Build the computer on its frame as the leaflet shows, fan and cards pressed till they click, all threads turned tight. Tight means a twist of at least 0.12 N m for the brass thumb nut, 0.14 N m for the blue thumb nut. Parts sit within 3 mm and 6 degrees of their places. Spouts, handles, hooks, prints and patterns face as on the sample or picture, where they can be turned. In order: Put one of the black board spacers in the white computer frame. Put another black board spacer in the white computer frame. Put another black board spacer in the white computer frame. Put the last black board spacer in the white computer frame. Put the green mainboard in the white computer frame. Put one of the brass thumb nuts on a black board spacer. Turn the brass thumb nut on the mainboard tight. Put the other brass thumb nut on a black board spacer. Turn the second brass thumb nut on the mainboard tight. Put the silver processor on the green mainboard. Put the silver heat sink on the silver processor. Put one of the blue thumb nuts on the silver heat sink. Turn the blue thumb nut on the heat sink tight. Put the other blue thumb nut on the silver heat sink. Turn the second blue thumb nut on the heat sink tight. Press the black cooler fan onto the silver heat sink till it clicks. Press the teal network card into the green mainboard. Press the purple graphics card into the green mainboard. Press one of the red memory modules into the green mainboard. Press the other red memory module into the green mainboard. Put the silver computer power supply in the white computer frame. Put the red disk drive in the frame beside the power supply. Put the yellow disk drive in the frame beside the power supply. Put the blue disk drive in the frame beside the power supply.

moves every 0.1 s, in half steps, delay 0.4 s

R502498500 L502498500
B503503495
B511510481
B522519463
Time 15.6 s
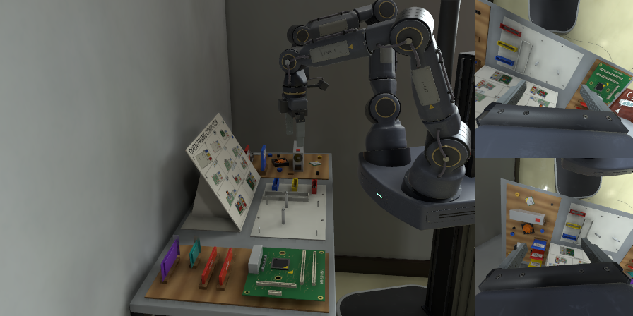C521 R553597645500600500513500401110e629526661 L539606562500600500513500401110e605529524

L498502494 B532526448
B539531438
R500500498 B541533433
B539531436
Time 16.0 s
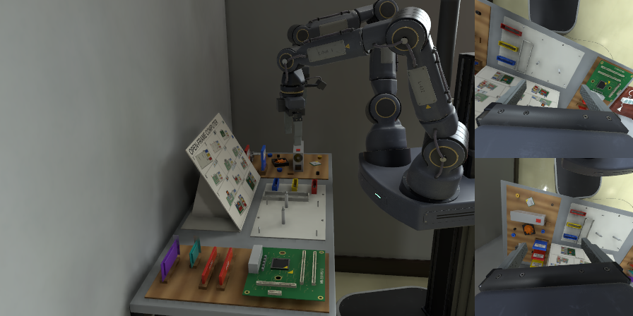C521 R554597646500600500509500400110e629526660 L536606563500600500509500400110e602529523

B532526446
B524519460
B512510479
hold
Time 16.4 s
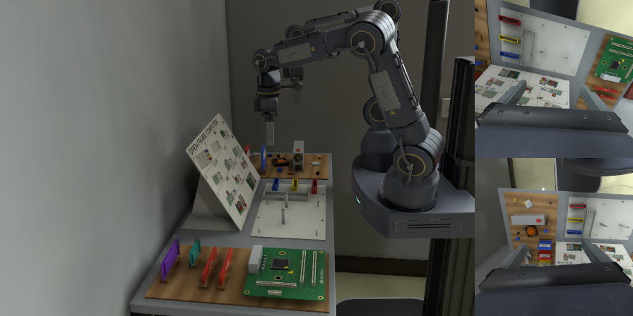C521 R550597646500600500492500400110e628526649 L519606569500600500492500400110e578529518

hold
hold
hold
hold
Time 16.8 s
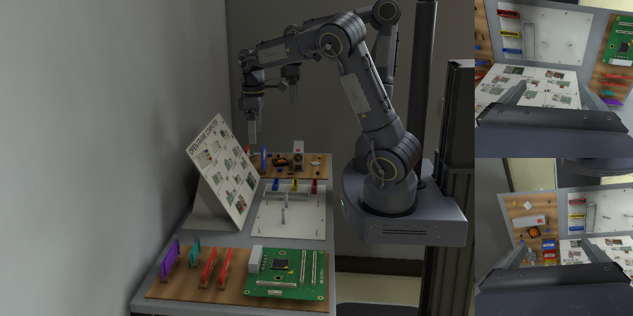C521 R549597648500600500482500402110e627526641 L510606573500600500482500402110e562529517

hold
hold
hold
hold
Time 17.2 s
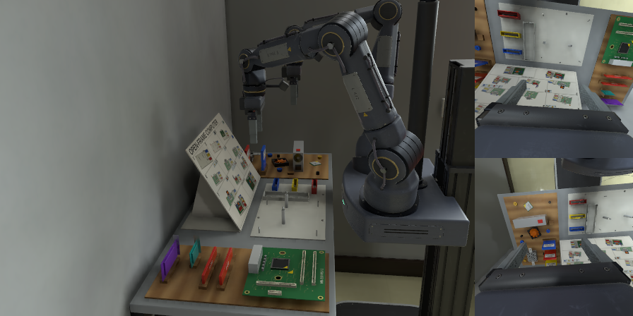C521 R550597648500600500482500402110e627526641 L511606574500600500482500402110e562529517

hold
hold
hold
R503498497
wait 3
R504494499 L501490497
R506494498500500500460 L501480496500502500500
R512508498500500500460 L502476487500506500500
R518528498500500500460 L501482477500512500460
R525554500500500500460 L499492458500522500460
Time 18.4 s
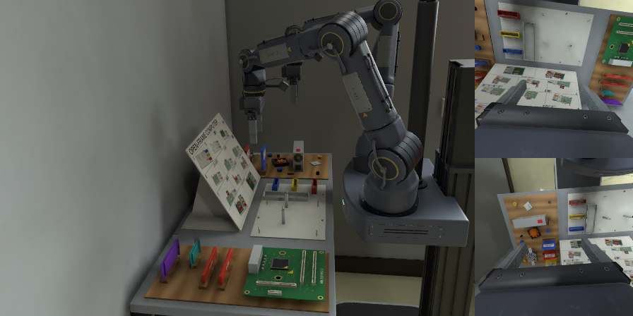C521 R550597648500600500482500402110e627526641 L511606574500600500482500402110e562529517

R531574498500500500460 L497506442500532500460
R537590498500500500460 L495524423500540500500
R539598497501500502461 L493536411500548500500
R541602497 L495544403500552500460
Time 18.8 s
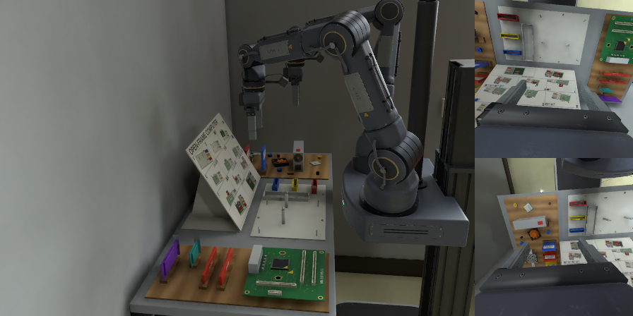C521 R552599648500600500482500402091e628526640 L510602571500600500478500402110e563528515

R542602499 L494544401500554500460
R540600499 L495544403500552500468
R540602499 L492544401500554500500
R535600499 L493544403500554500500
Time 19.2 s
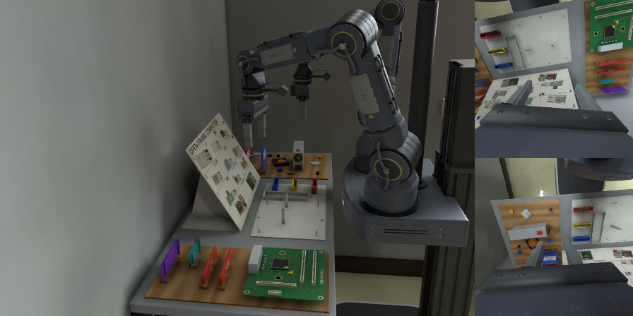C521 R559617648500600500482500402034e629526640 L509607557500600500452500412080e566528507

R532596500 L495542403498552501500
R523586499 L495544403498552501500
R515572499 L495544403501554502500
R508554497 L495546403501554502500
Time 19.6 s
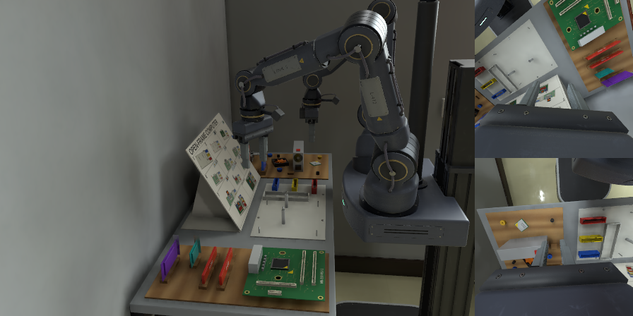C521 R567639648500600500482500402024e623526643 L507616537500600501423501437049e569528498

R504536499 L494546407500552500500
R502522499 L495554409498550501500
R500510500 L493560416500546500500
L496564432500538500500
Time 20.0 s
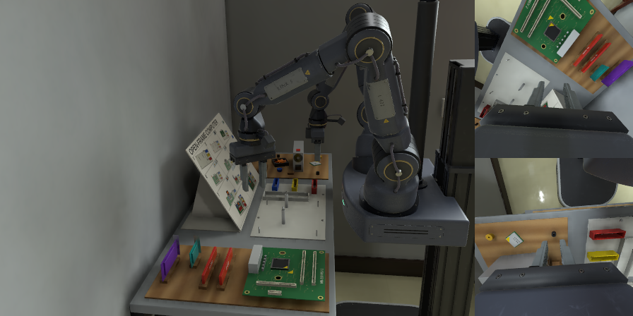C521 R572658648500600500482500402024e608530652 L506626516500600500405500470038e570529492

R500500500 L499564452498528501500
L501562472498516501500
L502560487500508500500
R503498501 L501546496
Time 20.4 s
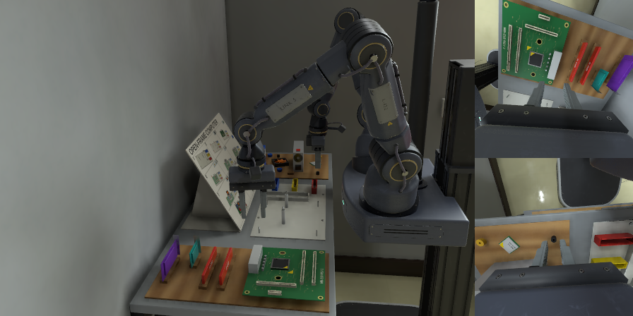C521 R572663647500600500482500402024e601532655 L504637498500600500400500505038e567532487

L502532499
L502518499
R502500499 L502510499
hold
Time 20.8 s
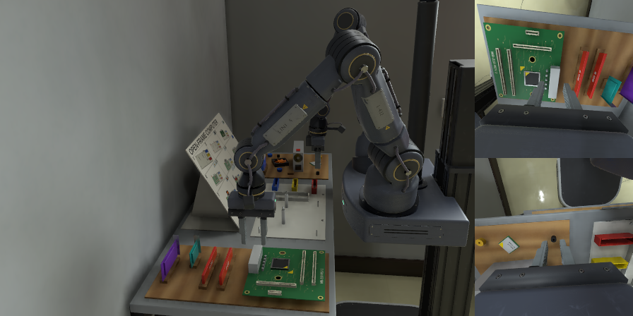C521 R572664647500600500482500402024e600532655 L504651490501600500402501519038e559537485

hold
hold
hold
hold
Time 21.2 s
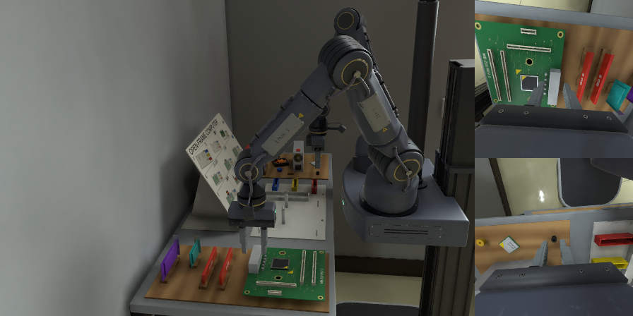C521 R572663648500600500482500402024e601532655 L504656490501600500402501519038e556539484

R501500502 L503498501
hold
hold
L502498499
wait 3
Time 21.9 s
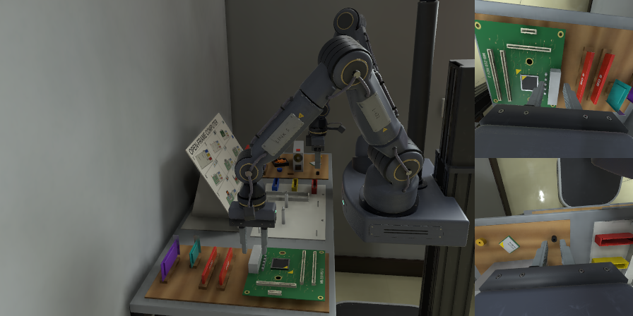C521 R572664648500600500482500402024e600532655 L504656490500600500402500519038e556539484

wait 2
R502510499
R502522499502500499500
R502530499
R501530497
R502524499
R502514499
Re496506508
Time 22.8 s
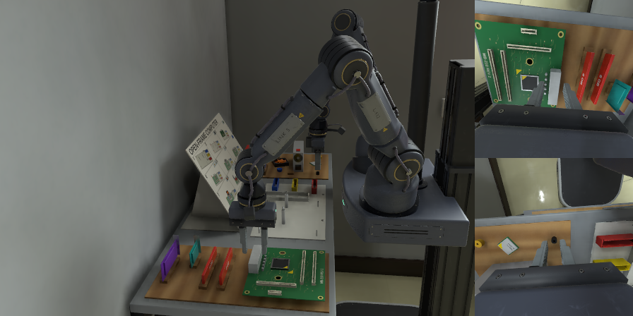C521 R572666648500600500482500402024e597534656 L504656490500600500402500519038e556539484

hold
hold
R502500499500500500476
hold
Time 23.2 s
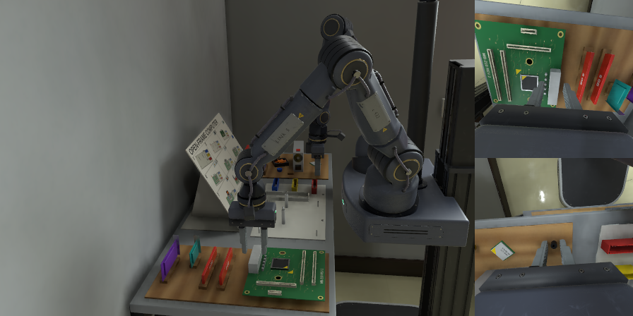C521 R572671648500600501482501402024e589536656 L504656490501600500402500519038e556539484

hold
hold
hold
hold
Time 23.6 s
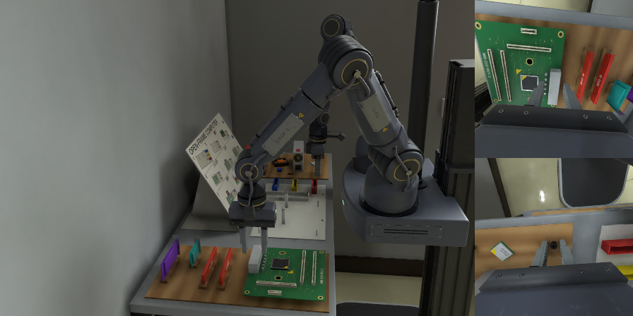C521 R572671647500600501482501402024e589537657 L504656490501600500402500519038e556539484

hold
hold
hold
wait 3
R503488501
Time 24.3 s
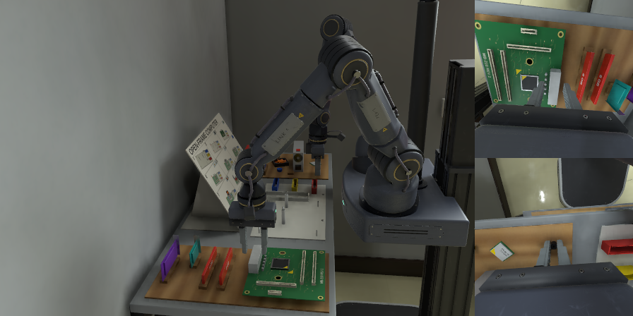C521 R572671647500600501482501402012e589537657 L504656490501600500402500519038e556539484

R500474500
R497460491
R490452478
R478452459
R465456440
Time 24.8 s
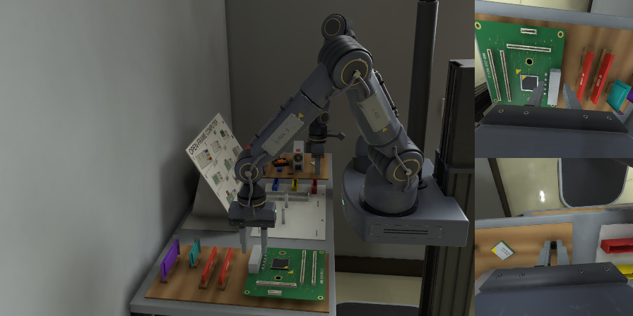C521 R572670648500600501482501402012e591536657 L504656490501600500402500519038e556539484

R454462420
R448470408
R443478401
R443484401
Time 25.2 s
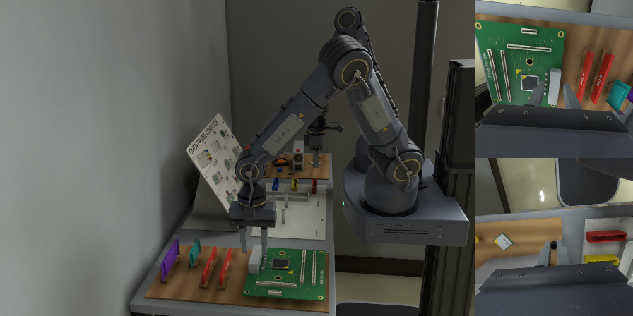C521 R568660642500600501482501402012e600532654 L504656490500600500402500519038e556539484

R444486403
R444486403
R442486402
R444486403
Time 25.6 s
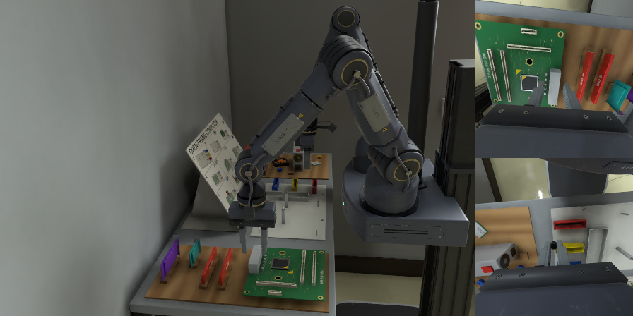C521 R557654623501600501482501402012e594531649 L504656490501600500402500519038e556539484

R444486403
R445486405e442522454
R442486402
R443486405
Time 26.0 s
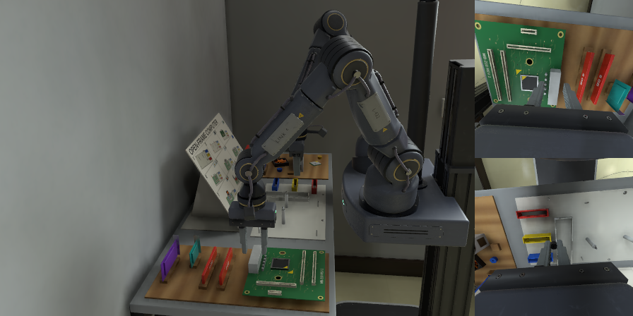C521 R545652602501600501482501402012e580533641 L504656490500600500402500519038e556539484

R442486402
R443486401
R444490403
R445494405
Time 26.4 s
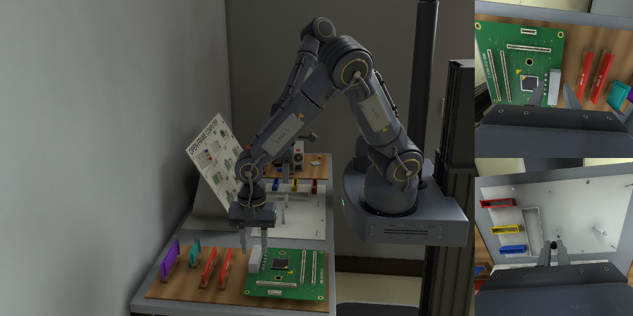C521 R533649582501600501482501402012e568537630 L504656490500600500402500519038e556539484

R447502410e457548434
R450512414
R461524433
R471532451
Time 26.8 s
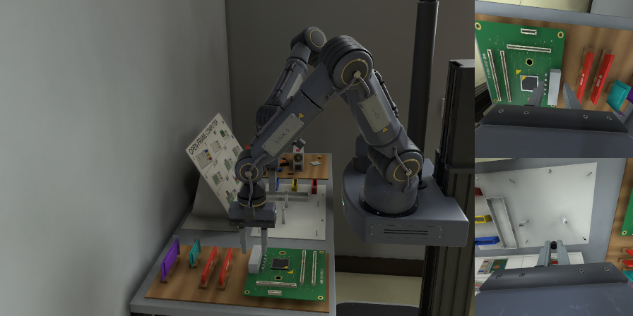C521 R521647561501600501482501402012e558544616 L504656490500600500402500519038e556539484

R485540473
R494546487
R499544496
R500536500
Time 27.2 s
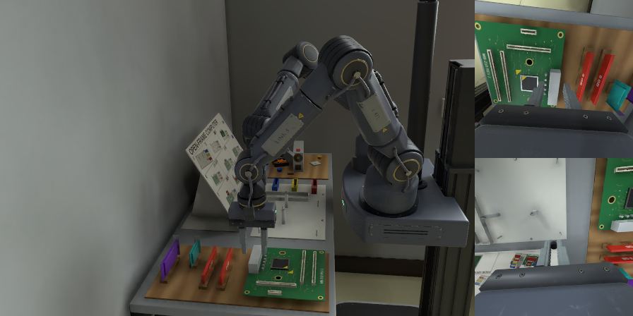C521 R511650545501600501482501402012e550554603 L504656490500600500402500519038e556539484

R503524501
R503512501
hold
hold
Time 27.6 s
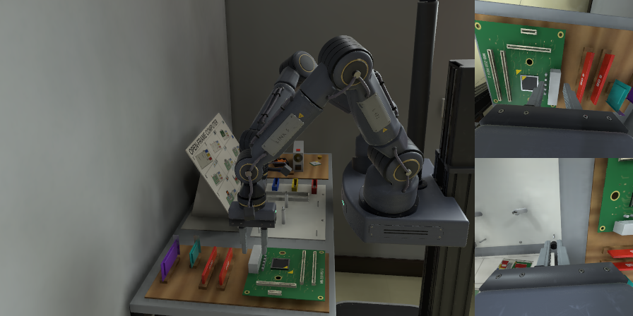C521 R509659542500600501482501402012e547560597 L504656490501600500402500519038e556539484

hold
hold
hold
R503498503
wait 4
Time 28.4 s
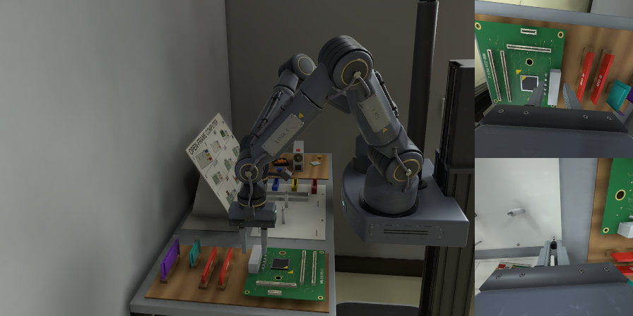C521 R509662542500600501482501402012e546562597 L504656490501600500402500519038e556539484

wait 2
R503508501
R503520501
R503526501
R501526502
R501518502
R503512501
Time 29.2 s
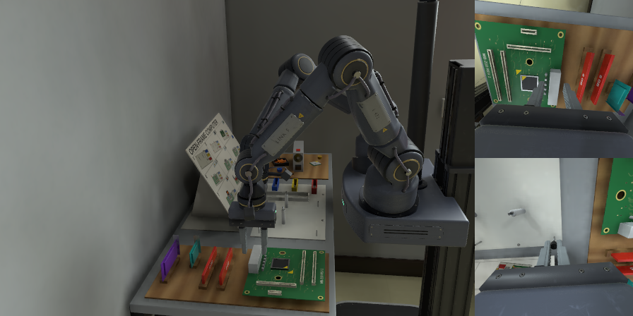C521 R509663542500600501482501402012e546562597 L504656490501600500402500519038e556539484

R503504501
hold
hold
R503502501
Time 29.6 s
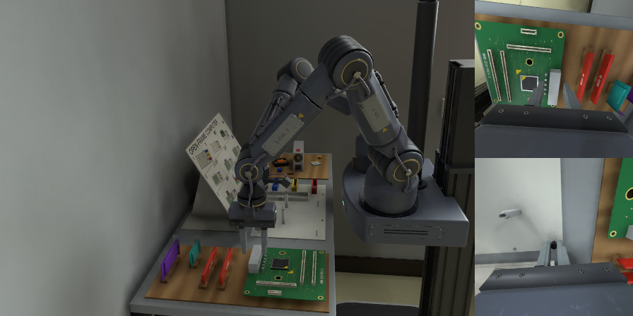C521 R509668542500600501482501402012e545565595 L504656490501600500402500519038e556539484

R504500501
hold
R504500499
R500498500
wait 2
R501498504
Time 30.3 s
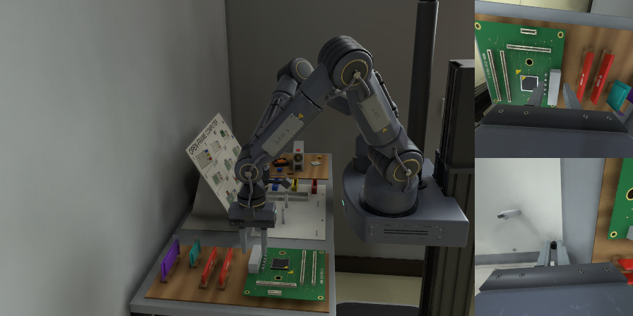C521 R509668542500600501482501402012e545565595 L504656490501600500402500519038e556539484

hold
hold
R503498503
hold
hold
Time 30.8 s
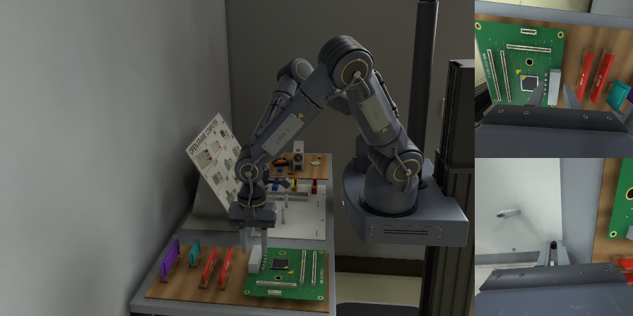C521 R509668542500600501482501402012e545565595 L504656490501600500402500519038e556539484

R503498501
hold
R503500501
R503502501
R503504501
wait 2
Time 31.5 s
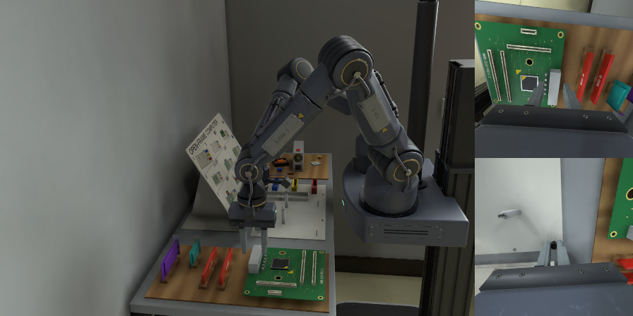C521 R509668542500600501482501402012e545565595 L504656490501600500402500519038e556539484

hold
R501502502
R501508502
R503512501
R503510501
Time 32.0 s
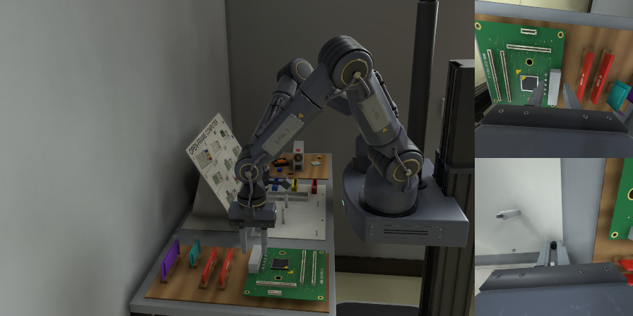C521 R509669542500600501482501402012e544565595 L504656490501600500402500519038e556539484

R503508501
hold
R503502501
hold
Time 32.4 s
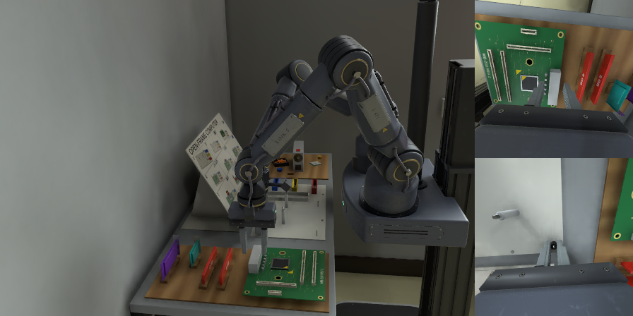C521 R509671542500600501482501402012e544566595 L504656490501600500402500519038e556539484

hold
R501500502500500500510
R501498502
hold
R503498501
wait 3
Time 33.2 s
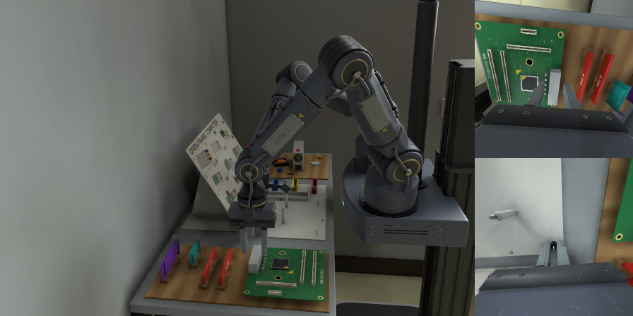C521 R509671542500600501482501402012e544567594 L504656490501600500402500519038e556539484

hold
R503486501e499498509
R503474501
R503460508
R504454518
R507452533
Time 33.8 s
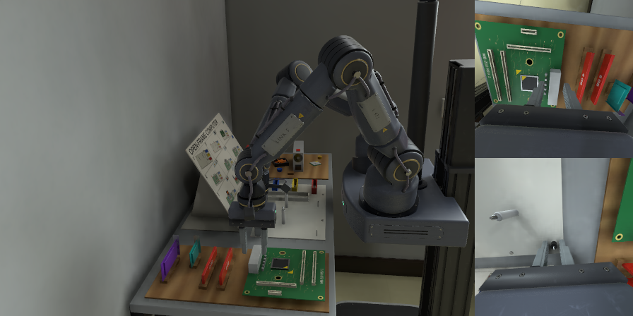C521 R509671542500600501482501402022e544566594 L504656490501600500402500519038e556539484

R511456551
R515462575
R519468595
R522478609
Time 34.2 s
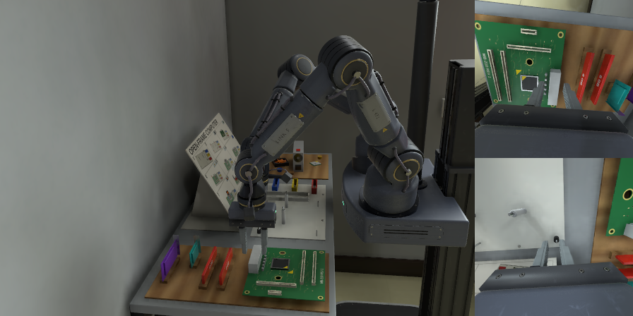C521 R509663544500600501482501402022e545562598 L504656490501600500402500519038e556539484

R522484611500500500500e528466583
R522490609e529472581
R522492611e534474577
R522492609e539476571
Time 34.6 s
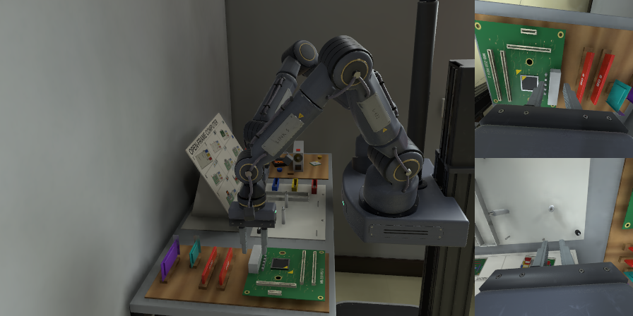C521 R512656560500600500482500402022e550553610 L504656490501600500402500519038e556539484

R522492609500500500500e541480571
R523492613
R522492611
R522492609
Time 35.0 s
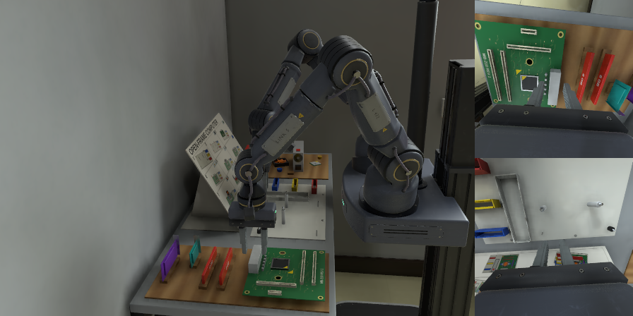C521 R517654583500600500482500402022e557546626 L504656490501600500402500519038e556539484

R522490611
R522490611
R522492609
R522494609
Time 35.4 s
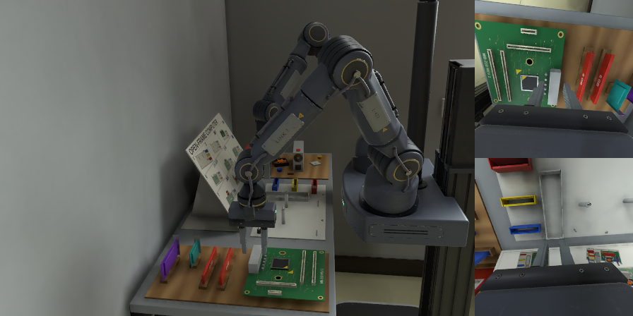C521 R521653606500600500482500402022e566542641 L504656490501600500402500519038e556539484

R522492609
R522490609
R522492609
R521492611e539504533
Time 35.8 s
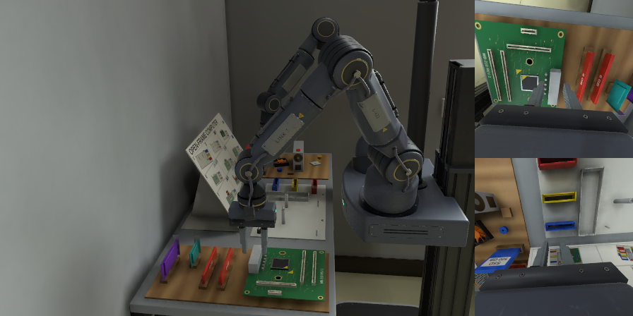C521 R525651629500600500482500402022e577539651 L504656490501600500402500519038e556539484

R522492609
R522492609500500500500
R522492611
R522494611
